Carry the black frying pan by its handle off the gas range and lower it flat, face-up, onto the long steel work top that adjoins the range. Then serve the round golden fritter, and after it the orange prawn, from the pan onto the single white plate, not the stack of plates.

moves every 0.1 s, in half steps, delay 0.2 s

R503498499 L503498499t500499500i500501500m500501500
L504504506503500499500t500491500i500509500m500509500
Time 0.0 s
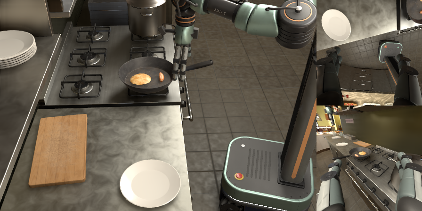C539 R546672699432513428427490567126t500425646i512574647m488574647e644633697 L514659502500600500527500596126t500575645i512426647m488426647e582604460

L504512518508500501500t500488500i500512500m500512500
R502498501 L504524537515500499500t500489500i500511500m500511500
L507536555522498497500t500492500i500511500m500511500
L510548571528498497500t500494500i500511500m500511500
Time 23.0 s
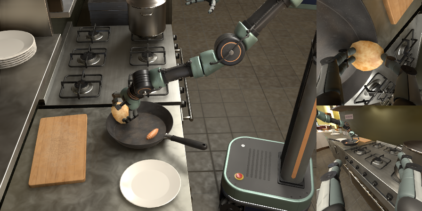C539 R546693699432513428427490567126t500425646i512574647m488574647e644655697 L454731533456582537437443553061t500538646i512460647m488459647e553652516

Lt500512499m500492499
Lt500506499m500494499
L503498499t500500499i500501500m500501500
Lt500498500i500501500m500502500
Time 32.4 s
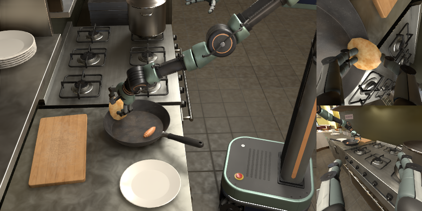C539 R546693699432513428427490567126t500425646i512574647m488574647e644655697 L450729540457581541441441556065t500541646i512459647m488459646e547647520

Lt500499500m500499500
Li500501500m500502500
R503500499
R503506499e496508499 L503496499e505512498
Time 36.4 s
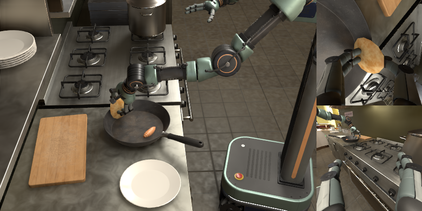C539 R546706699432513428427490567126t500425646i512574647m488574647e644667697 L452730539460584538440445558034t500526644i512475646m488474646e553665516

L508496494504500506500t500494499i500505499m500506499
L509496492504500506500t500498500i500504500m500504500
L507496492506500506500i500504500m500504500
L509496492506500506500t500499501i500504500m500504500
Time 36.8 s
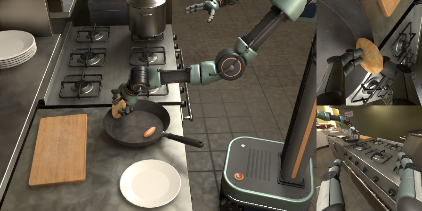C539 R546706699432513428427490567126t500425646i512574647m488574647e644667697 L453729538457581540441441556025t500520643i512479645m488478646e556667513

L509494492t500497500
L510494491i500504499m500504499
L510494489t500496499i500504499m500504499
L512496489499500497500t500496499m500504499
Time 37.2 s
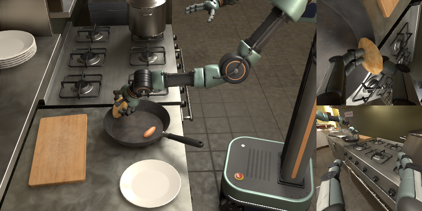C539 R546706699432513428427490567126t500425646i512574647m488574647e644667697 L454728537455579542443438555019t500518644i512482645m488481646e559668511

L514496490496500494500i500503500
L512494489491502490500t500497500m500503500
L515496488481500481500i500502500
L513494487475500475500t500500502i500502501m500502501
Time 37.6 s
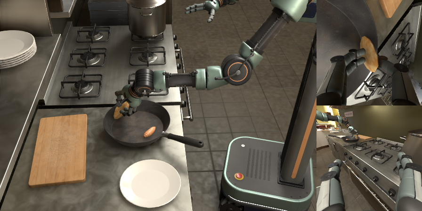C539 R546706699432513428427490567126t500425646i512574647m488574647e644667697 L457728534460583539440444558012t500514643i512485645m488485645e560668509

R500498500 L510496491481500481500t500500502m500502501
Lt500499502i500503501m500503501
Lt500497501i500504501m500504501
Lt500496500i500504500m500504500
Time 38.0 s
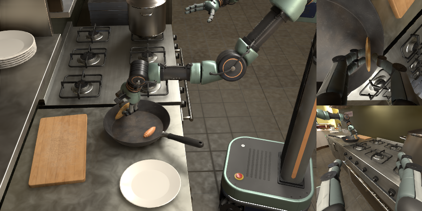C539 R546706700432513428427490567126t500425646i512574647m488574647e644667697 L459728532469591529435458563009t500514645i512487646m488487646e556666512

Lt500495500i500505500m500505500
L502498501t500498499i500502499m500502499
Lt500495497i500504498m500504498
Lt500492496i500506497m500506497
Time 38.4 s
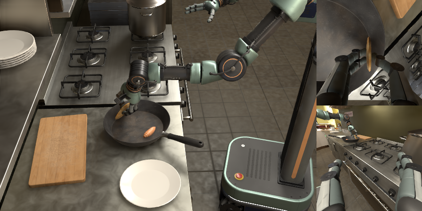C539 R546706699432513428427490567126t500425646i512574647m488574647e644667697 L459728532469590529435457563006t500512646i512489647m488489647e556666512

Lt500491496i500506497
Li500506498m500506498
hold
hold
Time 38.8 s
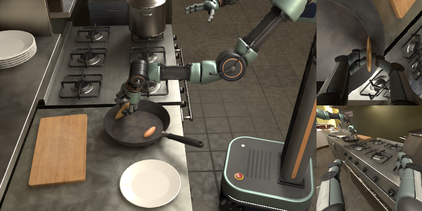C539 R546706699432513428427490567126t500425646i512574647m488574647e644667697 L459728533469590529435457563004t500511645i512490646m488490646e556666512

L503488499
L503476499
L503462499
L503452499
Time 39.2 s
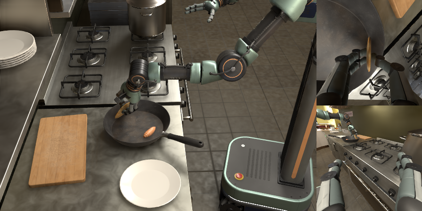C539 R546706699432513428427490567126t500425646i512574647m488574647e644667697 L459726533469590529435457563004t500511645i512490647m488490647e556666512

L501448498
L503450499
L503458499
L503468499
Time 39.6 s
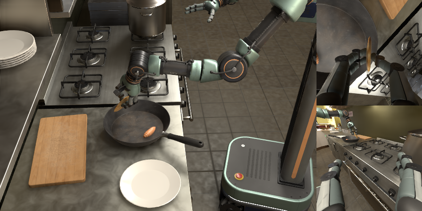C539 R546706699432513428427490567126t500425646i512574647m488574647e644667697 L459716533469590529435457563004t500511645i512490647m488490647e556666510

L501482498
hold
hold
Lt500493497m500507497
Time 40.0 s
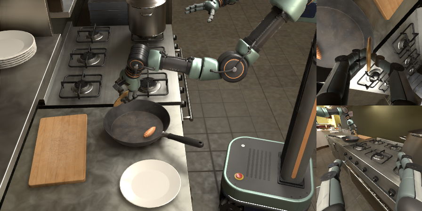C539 R546706699432513428427490567126t500425646i512574647m488574647e644667697 L459712532469590529435457563004t500511645i512490647m488490647e556665509

L503498497
L503498486496506505500
L505498468492516510500
L507496443483528518500
L509494423477538524500
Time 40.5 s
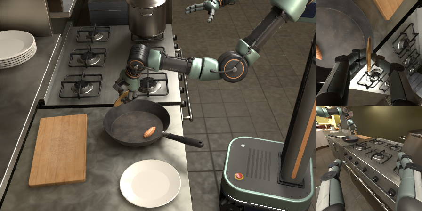C539 R546706699432513428427490567126t500425646i512574647m488574647e644667697 L459712530468590529440457567003t500511645i512490647m488490646e557665507

L511494413470544526500
L513494407466546526500
L513494405461548527500
L515494408459550526500
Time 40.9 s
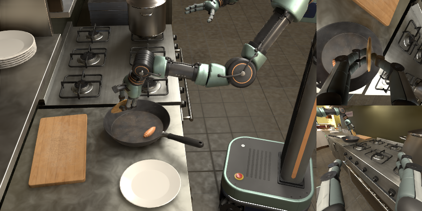C539 R546706699432513428427490567126t500425646i512574647m488574647e644667697 L460712512459589521470465589003t500511645i512490647m488490646e564665495

L515498412457548521500
L516500415456546519500
L518502415452546515500
L521504420451546513500
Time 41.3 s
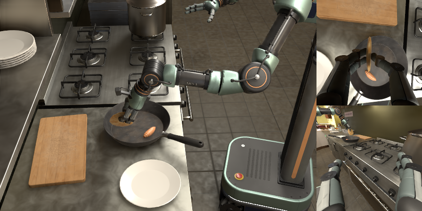C539 R546706699432513428427490567126t500425646i512574647m488574647e644667697 L463711493451586510507493600003t500511645i512490647m488490646e571661482

L525510420450546510500
L527514422451546508500
L528516425449544506500
L530518426448544503500
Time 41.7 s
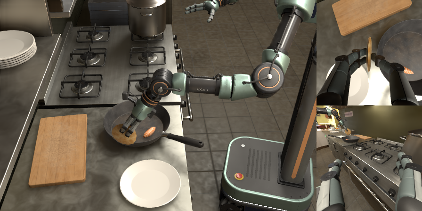C539 R546706699432513428427490567126t500425646i512574647m488574647e644667697 L467713479446584499534524591003t500511645i512490647m488490646e579657474

L531520428449544502500
L532522431451544500500
L532520437454542497500
L532518443457538496500
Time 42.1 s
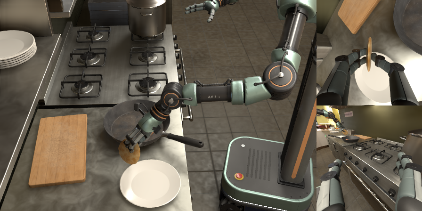C539 R546706699432513428427490567126t500425646i512574647m488574647e644667697 L472717463442580487559553561003t500511645i512490647m488490646e585652467

L525512458467528497500
L516506472477520499500
L508500488
L505500498496502499500i500507497
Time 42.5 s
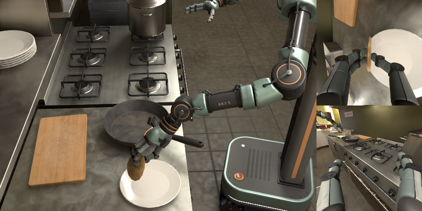C539 R546706699432513428427490567126t500425646i512574647m488574647e644667696 L478721452439577480571564529003t500511645i512490647m488490646e589649464

L502498501
L502496501500500500500
hold
L502498501
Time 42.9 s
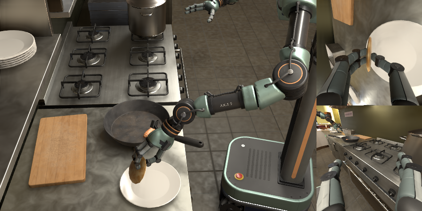C539 R546706699432513428427490567126t500425646i512574647m488574647e644667696 L478721451439577479572564525003t500511645i512490646m488490646e589649464

hold
hold
hold
hold
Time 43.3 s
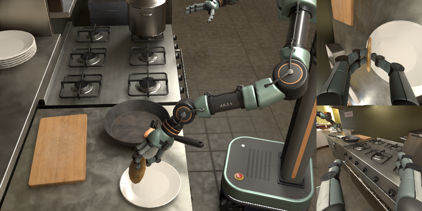C539 R546706699432513428427490567126t500425646i512574647m488574647e644667696 L478721451439577479572564525003t500511645i512490646m488490646e589649464

L504506499
L506516500
L506526500
L504528499
L506526500
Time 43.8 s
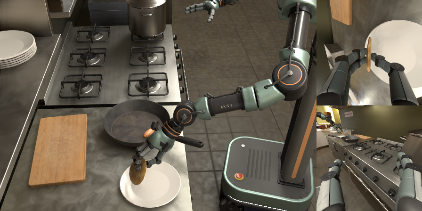C539 R546706699432513428427490567126t500425646i512574647m488574647e644667696 L479725451439577479572564525003t500511645i512490646m488490646e589652466

L504520499t500495498i500505498m500505498
L504510499501500496500t500498499i500502499m500502499
L501498498503500492500t500501500i500499500m500499500
L501492498503500491500t500502500i500498500m500498500
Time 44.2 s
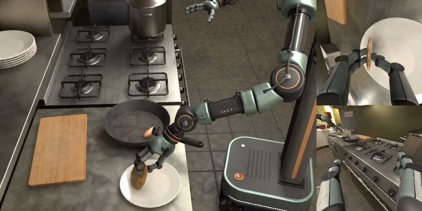C539 R546706699432513428427490567126t500425646i512574647m488574647e644667697 L479730451440578480573563526005t500512645i512490646m488490646e589655468

L502494501504500489500t500500499i500499500m500499500
L506496502505500487500t500501500i500499500m500499500
L508498503505500487500t500503500i500496500m500496500
L508500503505500487500t500513500i500488500m500489500
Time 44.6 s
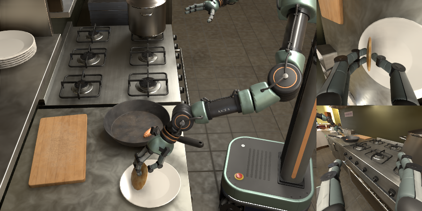C539 R546706699432513428427490567126t500425646i512574647m488574647e644667697 L480729451447583482578556527008t500513645i512488647m488488647e586655469

L508506503504500489500t500505500i500496500m500496500
L508508501503500491500t500509500i500490500m500491500
L510512501503500492500t500503500i500495500m500495500
L508512503503500492500t500508500i500491500m500490500
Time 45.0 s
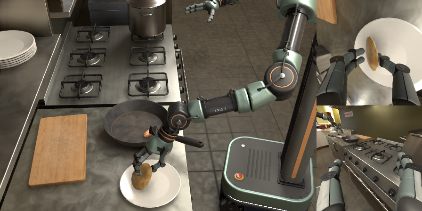C539 R546706699432513428427490567126t500425646i512574647m488574647e644667696 L481731452454587484583549529028t500524645i512479647m488479647e584655470

L509512503502500494500t500503500i500496500m500496500
L511510504501500496500t500507500i500493500m500492500
L514508503501500496500
L517504506i500496500m500496500
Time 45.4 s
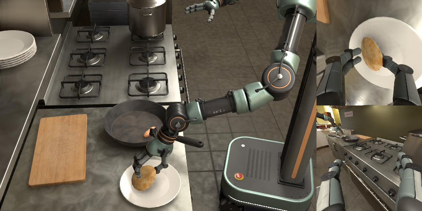C539 R546706699432513428427490567126t500425646i512574647m488574647e644667696 L483734453457589486584545529042t500531646i512471647m488471647e583656471

L523500508i500498500
L527496507
L527494507
L517494506
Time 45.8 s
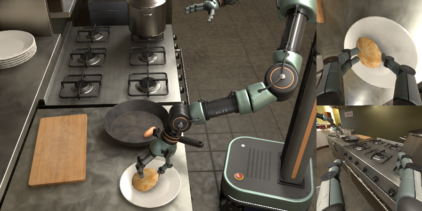C539 R546706699432513428427490567126t500425646i512574647m488574647e644667696 L488734454458590486585544529047t500533645i512469647m488469647e586655469

hold
hold
hold
hold
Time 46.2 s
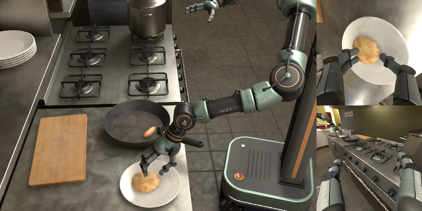C539 R546706699432513428427490567126t500425646i512574647m488574647e644667696 L489734454458590486585544529047t500533645i512469647m488469647e588654467

L504484499t500499500i500501500m500501500
L505466498500498500500
L505442504502496501500
L504432518504490501500t500497500i500502500m500502500
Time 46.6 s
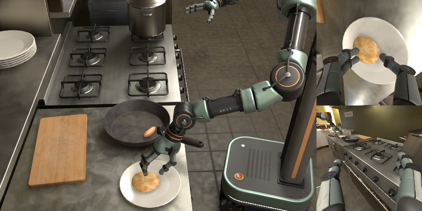C539 R546706699432513428427490567126t500425646i512574647m488574647e644667696 L489731454458590486585544530046t500533645i512469647m488469647e588651465

L493446544509472503500t500496499i500503499m500503499
L481468568518450504500t500498500i500502500m500502500
L477484579523440508500t500497500i500503500m500503500
L479490580523436508500t500500501i500500501m500500501
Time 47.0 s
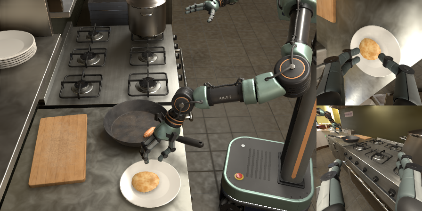C539 R546706699432513428427490567126t500425646i512574647m488574647e644667696 L487720464460590483573542554041t500529645i512471646m488471646e588647463

L486496573520436509500
L489498575520436509500t500501500i500499500m500499500
L492500573518436510500
L494500574518436510500
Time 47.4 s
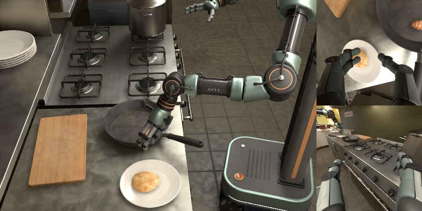C539 R546706699432513428427490567126t500425646i512574647m488574647e644667696 L484720478462590480543537582041t500529646i512471647m488471647e584660475

L496504573518436510500
L498504573517434512500
L500506574514434513500
L501504572513436513500
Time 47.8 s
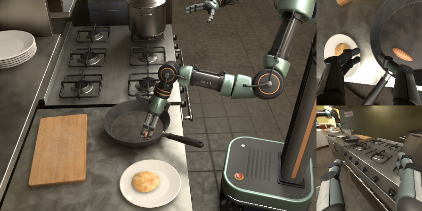C539 R546706699432513428427490567126t500425646i512574647m488574647e644667697 L482721493466591474498527596041t500530646i512471647m488471647e580671490

L503504571511440512500
L505502565509444511500
L505502548506458508500
L504500531504472506500
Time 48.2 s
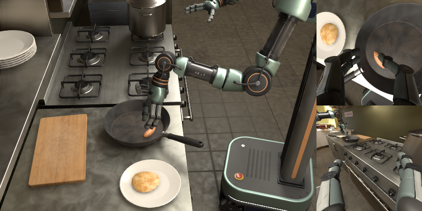C539 R546706699432513428427490567126t500425646i512574647m488574647e644667697 L483722508471590468456518588041t500530645i512471647m488471647e577678508

L504500514503486503500
L503500503
hold
hold
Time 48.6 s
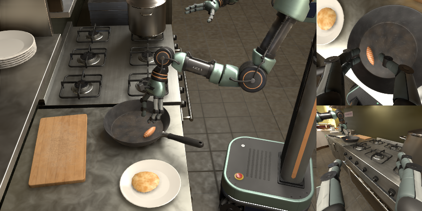C539 R546706699432513428427490567126t500425646i512574647m488574647e644667697 L483722512473590466444515582041t500530645i512471647m488471647e576679513

hold
hold
L501498498
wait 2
L501512496499498502500
L501528496499496502500
L504546495500494500500
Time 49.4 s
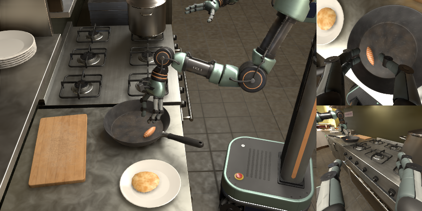C539 R546706699432513428427490567126t500425646i512574647m488574647e644667697 L483722512473590466445515582041t500530645i512471647m488471647e576679513

L502552494
L502548494500496500500
L501538496
L503532499
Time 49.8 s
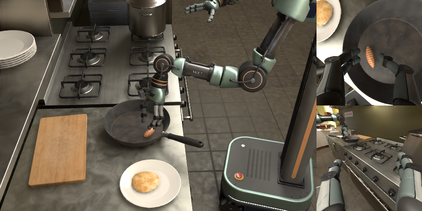C539 R546706699432513428427490567126t500425646i512574647m488574647e644667697 L483732511474590465442515580041t500530645i512471647m488471647e576679515

L502526501
L503516499
hold
hold
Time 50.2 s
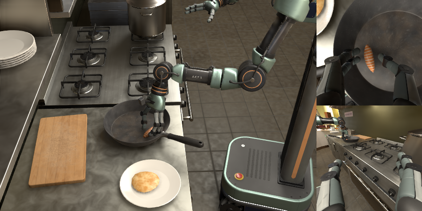C539 R546706700432513428427490567126t500425646i512574647m488574647e644667697 L483738511474590464441514580040t500528645i512471647m488471647e576680516

Lt500497501i500504500m500505500
Lt500496501i500505500
Lt500496500i500505500m500505500
Lt500495500i500505500m500505500
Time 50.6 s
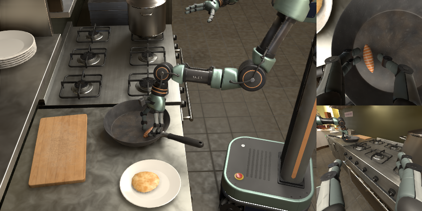C539 R546706700432513428427490567126t500425646i512574647m488574647e644667696 L483738511473590465441514580035t500527646i512474647m488475647e576680516

Lt500495500i500505500m500505500
Lt500495500i500505500m500505500
Lt500495500i500505500m500505500
L503502497t500495500i500505500m500505500
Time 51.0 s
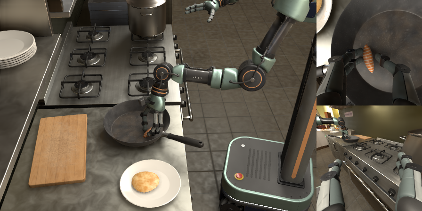C539 R546706700432513428427490567126t500425646i512574647m488574647e644667696 L483738511474590465441514580024t500521645i512480647m488480647e576680516

Lt500495500i500505500m500506500
Lt500498500i500505500m500503500
Lt500501500i500506500m500501499
Lt500499499i500501499m500503499
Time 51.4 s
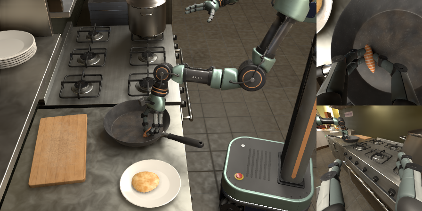C539 R546706700432513428427490567126t500425646i512574647m488574647e644667697 L483738511474590464441514580016t500517646i512485647m488484647e576680516

Lt500495498i500502498m500505498
Lt500493498i500503498m500506498
hold
hold
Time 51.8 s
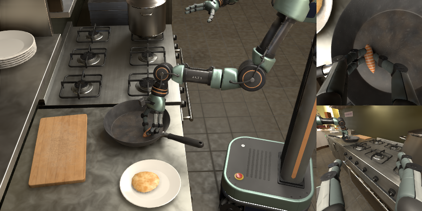C539 R546706699432513428427490567126t500425646i512574647m488574647e644667697 L483738511474590464441514580014t500517645i512486646m488484647e576680516

L503490499
L503478499
L501462498i500504499
L501454498t500494498m500506498
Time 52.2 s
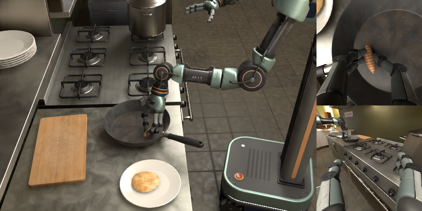C539 R546706699432513428427490567126t500425646i512574647m488574647e644667697 L483736511474590464441515580014t500516645i512486646m488484647e576680516

L501448498
L503448499
L503456499
L503468499
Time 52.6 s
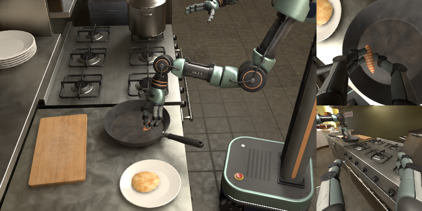C539 R546706699432513428427490567126t500425646i512574647m488574647e644667697 L483727511474590464441515580013t500516645i512487646m488484647e576679514

L501484498
hold
hold
hold
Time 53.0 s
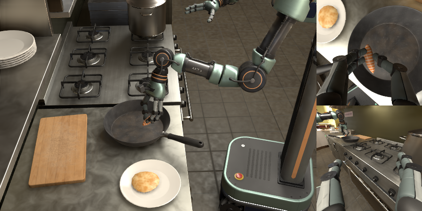C539 R546706699432513428427490567126t500425646i512574647m488574647e644667697 L483723511474590464441515580013t500516645i512487646m488484647e575679513

L503498484
L505498468498498499500
L505498441497496497500
L508500420497494497500
L510500402497492497500
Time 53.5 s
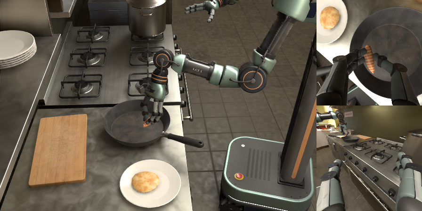C539 R546706700432513428427490567126t500425646i512574647m488574647e644667697 L484723505475590463440516579013t500516645i512487646m488484647e575677509

L512500396497492497500
L513500393496492499500
L517504394496492499500
L519508395498492499500
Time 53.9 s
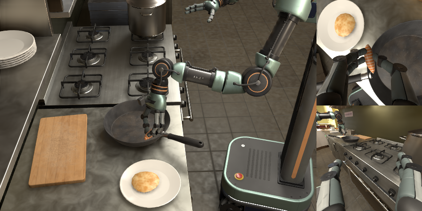C539 R546706699432513428427490567126t500425646i512574647m488574647e644667697 L485723486479589460437519575013t500516645i512487646m488484647e577672494

L523512396500492500500
L525514395502492501500
L527516395504490501500
L526516405505490504500
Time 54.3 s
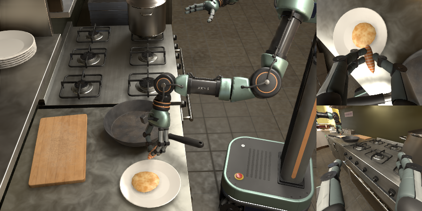C539 R546706699432513428427490567126t500425646i512574647m488574647e644667697 L490726462482589458432520571013t500516645i512487646m488484647e580664480

L527514416504490506500
L522510436502492505500
L515506456503494503500
L507502479501498503500
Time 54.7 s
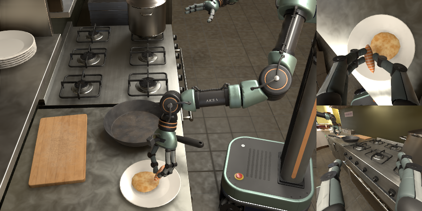C539 R546705699432513428427490567126t500425646i512574647m488574647e644667697 L495729444482590460427516566013t500516645i512487646m488484647e582657472

hold
hold
hold
hold
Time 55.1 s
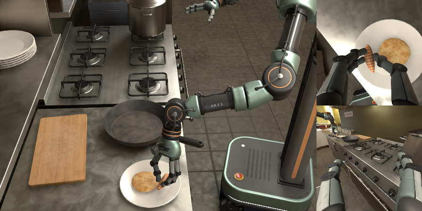C539 R546706699432513428427490567126t500425646i512574647m488574647e644667696 L496730442482590460426515566013t500516645i512487646m488484647e583655471

L503498503
hold
hold
hold
L503508503
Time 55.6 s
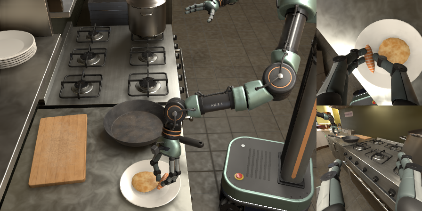C539 R546706699432513428427490567126t500425646i512574647m488574647e644667696 L496730442482590460426515566013t500516645i512487646m488484647e583656471

L503518503
L501526503
L499526502
L501526503
